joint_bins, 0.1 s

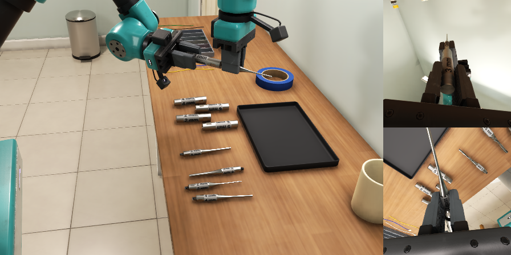R joints -31 44 84 -19 63 92, 642 25 196, 1 0 -100, -77 -64 -1, 11. L joints 7 31 120 114 60 -5, 578 101 190, 64 -77 -1, 73 60 33, 18. Camera 303 -650 545, 28 78 -56, 94 -34 1

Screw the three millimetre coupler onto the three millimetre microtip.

128 128 128 128 128 128 1 128 128 128 128 128 88 25
